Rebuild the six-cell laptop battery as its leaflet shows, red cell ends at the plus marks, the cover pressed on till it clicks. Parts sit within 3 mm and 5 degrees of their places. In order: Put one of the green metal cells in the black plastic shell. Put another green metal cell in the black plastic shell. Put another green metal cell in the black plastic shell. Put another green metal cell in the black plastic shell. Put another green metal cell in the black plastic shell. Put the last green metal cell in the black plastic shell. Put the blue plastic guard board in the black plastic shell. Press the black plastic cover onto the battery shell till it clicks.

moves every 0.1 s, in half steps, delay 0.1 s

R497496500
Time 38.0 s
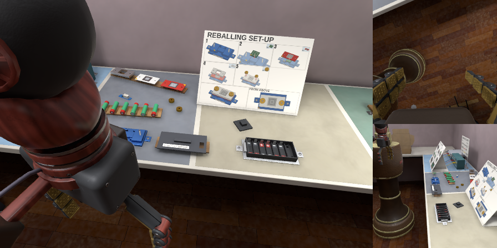C543 R481579281500600500591500459132e412431273

B502498500
B506491500
R499498498 B513482500
B520472500
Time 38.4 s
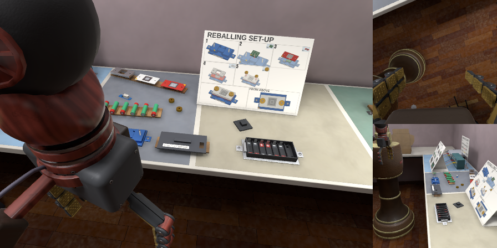C543 R482578281500600500591500459132e413431274

B526464500
B531456500
B535451501
B538447501
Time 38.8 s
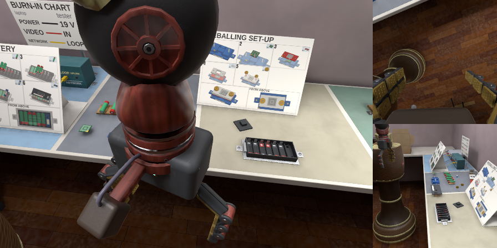C543 R503579285500600500591500459132e431431277

B540444500
B541443500
B540444500
B539446500
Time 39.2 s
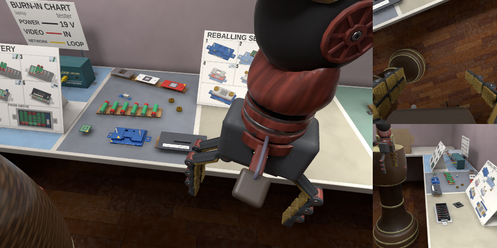C543 R531579291500600500591500459132e458431283

B536450500
B532455501
B527462501
B521470500
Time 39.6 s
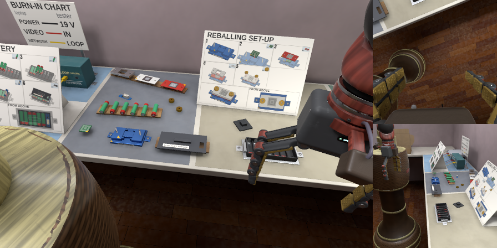C543 R553579296500600500591500459132e482431288

B515479500
B508489500
hold
hold
